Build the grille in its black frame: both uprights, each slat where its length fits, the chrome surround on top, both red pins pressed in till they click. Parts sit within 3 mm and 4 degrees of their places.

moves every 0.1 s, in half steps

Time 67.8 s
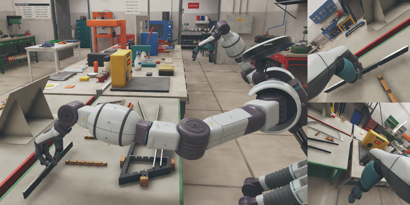C518 R591575729501600500409501541119t521486652i530630654m506630655e685605746 L398639489499600500600501491000t521453653i534433655m509432654e535603462

L519412511
L550422522
L581446530e547484437
L599474535e559492426
L606490540e562494429
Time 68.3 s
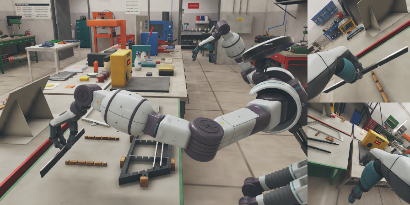C518 R591575729501600500409501541119t521486652i530630654m506630655e685606746 L415624495498600500600502491000t521453653i534433655m509432654e543599452

L609500542e560500436
L609500542
L608500544502498497500
L611500543
L611500543
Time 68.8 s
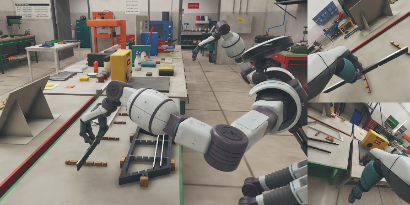C518 R591575729501600500409501541119t521486652i530630654m506630655e685606746 L443624506498600500600502492000t521453653i534433655m509432654e558599437

L609500542
L608500544
L608502544
L608500544
L609500542
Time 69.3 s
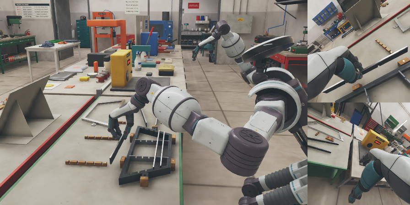C518 R591575729501600500409501541119t521486652i530630654m506630655e685606746 L470624517498600500600502492000t521453653i534433655m509432654e569598429

L611500543
L609502542
L605506541
L594514536
L564526526
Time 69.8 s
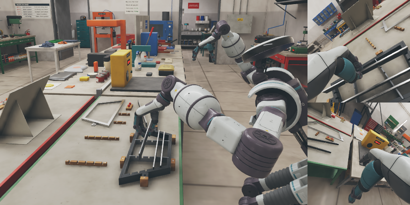C518 R591575729501600500409501541119t521486652i530630654m506630655e685606746 L496626526498600500600502492000t521453653i534433655m509432654e577596424

L532536514
L509530504
L502518501
hold
hold
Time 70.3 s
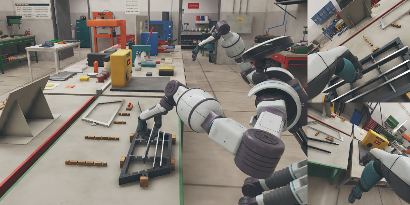C518 R591575729501600500409501541119t521486652i530630654m506630655e685606746 L498631527499600500600501492000t521453653i534433655m509432654e579596423

hold
hold
L500500500
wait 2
L504512498501496506500
L505524496502494511500
L505528496503496509500
